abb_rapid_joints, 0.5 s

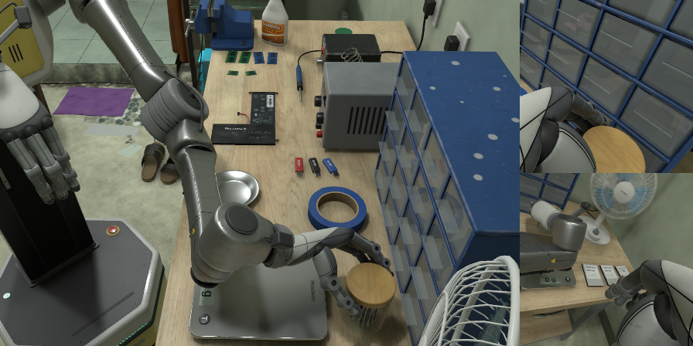R joints 101 52 -71 119 -106 89 -91, 514 -50 253, 0 0 -100, 100 0 0, 104, tips 9 -10 133, 25 112 135, 7 113 135, -11 113 131. L joints 60 10 -39 41 -20 -80 158, 906 226 76, 83 12 -55, 14 -99 0, 65, tips 12 -9 134, 25 -90 135, 6 -92 136, -11 -90 131. Torso joints 729. Camera 1076 -169 697, -53 50 -69, 69 72 0
T_ROB_R: MoveAbsJ [100.7,52.1,-70.8,119.0,-106.2,89.3,-91.0], vmax, fine, tool0;
T_ROB_R: g_MoveTo 103.7;
T_ROB_R: Set_thumb [8.8,-9.9,133.1];
T_ROB_R: Set_index [24.9,112.2,134.9];
T_ROB_R: Set_middle [6.5,112.7,135.4];
T_ROB_R: Set_ring [-11.4,113.1,131.4];
T_ROB_L: MoveAbsJ [59.6,9.8,-39.1,40.8,-20.1,-79.8,158.1], vmax, fine, tool0;
T_ROB_L: g_MoveTo 65.5;
T_ROB_L: Set_thumb [11.8,-9.3,134.0];
T_ROB_L: Set_index [24.6,-90.1,135.4];
T_ROB_L: Set_middle [6.4,-91.8,135.6];
T_ROB_L: Set_ring [-11.3,-89.8,131.3];
Set_torso [728.9];

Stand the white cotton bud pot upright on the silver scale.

T_ROB_R: MoveAbsJ [100.7,52.1,-70.8,119.0,-106.1,89.4,-91.0], vmax, fine, tool0;
T_ROB_L: MoveAbsJ [58.0,13.1,-38.4,54.3,-18.7,-86.6,152.0], vmax, fine, tool0;
T_ROB_L: g_MoveTo 50.5;
T_ROB_L: Set_thumb [12.5,-31.4,132.0];
T_ROB_L: Set_index [23.7,-77.3,134.6];
T_ROB_L: Set_middle [6.4,-82.8,134.6];
T_ROB_L: Set_ring [-10.8,-86.5,131.2];
